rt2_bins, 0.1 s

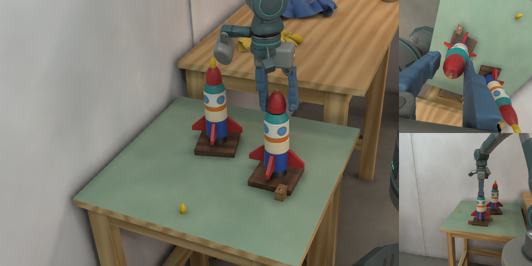R 454 287 211, -1 0 -100, 100 5 -1, 51. Base. Camera 151 1320 823, 36 -77 -54, -92 -38 -7

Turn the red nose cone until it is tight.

0 126 132 128 128 128 173 111 128 128 128
